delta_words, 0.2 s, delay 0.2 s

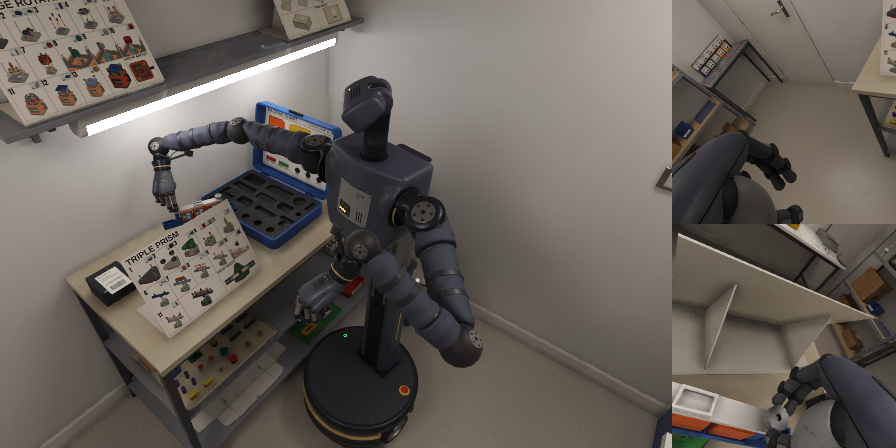R -587 980 1270, 0 100 0, 25 0 -97, 21, tips 15 29 124, 24 66 125, 6 63 125, -10 40 66, -21 39 59. L -32 803 634, 0 100 0, 93 0 38, 21, tips 15 -29 125, 24 -65 125, 7 -65 125, -10 -41 66, -21 -39 60. Base. Camera 1192, 1 64 77, 100 -2 0

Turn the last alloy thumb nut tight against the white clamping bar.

R left 1 down 2 cw 21 close 17t501511497i500494499m499493497r500500495l501501497 L left 1 open 1t500500500i500500500m500500500l499500499 B500500500
